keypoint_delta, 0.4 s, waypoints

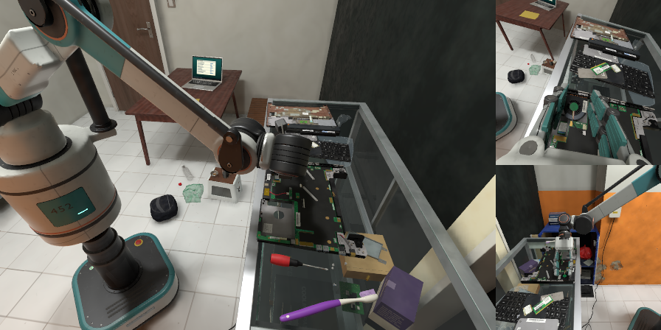R 106 431 553, 10 65 76, 99 -1 -12, 46. Camera 1462, 0 63 78, 100 0 0

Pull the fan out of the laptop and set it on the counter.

R501474500504500500495500501
